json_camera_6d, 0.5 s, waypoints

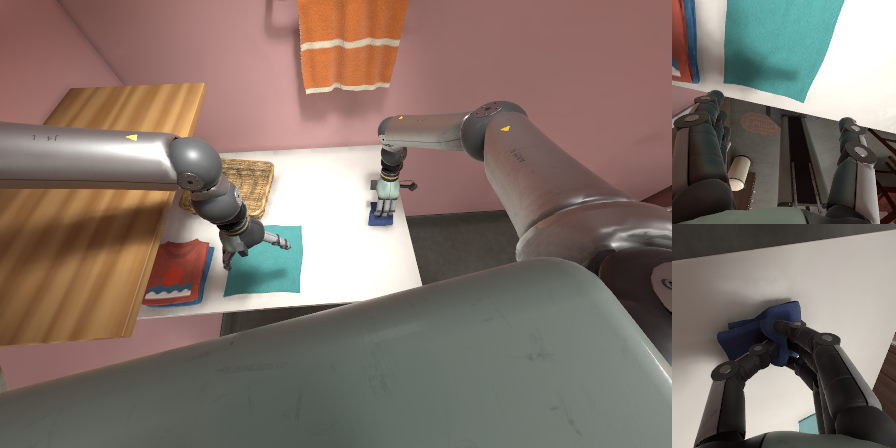R 173 -45 875, -1 73 68, -1 68 -73, 5, tips 0 -15 144, 23 -3 144, 0 8 148, -23 1 145. L -203 71 610, 0 48 88, 97 -21 11, 126, tips 0 76 145, 23 -74 147, 0 -74 147, -23 -74 147. Base. Camera 798, 0 -48 -88
{"right": {"position": [0.173, -0.045, 0.875], "rotation": [1.000, 0.013, -0.004, -0.012, 0.679, -0.734], "gripper": 0.005, "thumb": [0.000, -0.015, 0.144], "index": [0.023, -0.003, 0.144], "middle": [0.000, 0.008, 0.148], "ring": [-0.023, 0.001, 0.145]}, "left": {"position": [-0.203, 0.071, 0.610], "rotation": [-0.236, -0.852, 0.468, 0.972, -0.207, 0.115], "gripper": 0.126, "thumb": [0.000, 0.076, 0.145], "index": [0.023, -0.074, 0.147], "middle": [0.000, -0.074, 0.147], "ring": [-0.023, -0.074, 0.147]}, "base": [0.000, 0.000, 0.000]}

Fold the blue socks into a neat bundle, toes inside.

{"right": {"position": [0.172, -0.051, 0.881], "rotation": [1.000, 0.013, -0.005, -0.013, 0.658, -0.753], "gripper": 0.000, "thumb": [0.000, -0.006, 0.140], "index": [0.023, -0.004, 0.144], "middle": [0.000, 0.000, 0.144], "ring": [-0.023, -0.001, 0.145]}, "left": {"position": [-0.202, 0.072, 0.609], "rotation": [-0.236, -0.852, 0.467, 0.972, -0.207, 0.114], "gripper": 0.126, "thumb": [0.000, 0.076, 0.145], "index": [0.023, -0.074, 0.147], "middle": [0.000, -0.074, 0.147], "ring": [-0.023, -0.074, 0.147]}, "base": [0.000, 0.000, 0.000]}
